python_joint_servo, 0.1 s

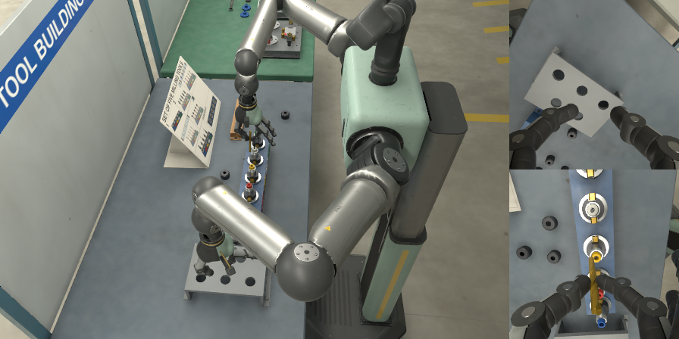R joints 108 42 -114 126 -73 4 -7, 424 -184 272, 1 0 -100, -100 2 -1, 4, tips 0 -12 145, 23 82 143, 0 9 147, -23 83 143. L joints 122 63 -123 118 -79 10 -7, 452 350 315, 1 0 -100, 85 52 1, 32, tips 0 26 145, 23 -103 129, 0 -24 146, -23 -102 129. Torso joints 894. Base. Camera 259 891 1346, 9 -65 -75, -99 -9 -5
right.servo_j([1.886, 0.729, -1.985, 2.200, -1.267, 0.064, -0.118])
right.gripper.move(0.004)
right.move_thumb(0.000, -0.012, 0.145)
right.move_index(0.023, 0.082, 0.143)
right.move_middle(0.000, 0.009, 0.147)
right.move_ring(-0.023, 0.083, 0.143)
left.servo_j([2.127, 1.101, -2.150, 2.058, -1.384, 0.171, -0.119])
left.gripper.move(0.032)
left.move_thumb(0.000, 0.026, 0.145)
left.move_index(0.023, -0.103, 0.129)
left.move_middle(0.000, -0.024, 0.146)
left.move_ring(-0.023, -0.102, 0.129)
torso.move(0.894)
base.move(0.000, 0.000, 0.000)

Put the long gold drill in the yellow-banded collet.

right.servo_j([1.853, 0.673, -1.970, 2.196, -1.254, 0.047, -0.064])
right.gripper.move(0.000)
right.move_thumb(0.000, -0.007, 0.143)
right.move_middle(0.000, 0.001, 0.143)
left.servo_j([2.127, 1.101, -2.149, 2.059, -1.384, 0.171, -0.118])
left.move_index(0.023, -0.103, 0.128)
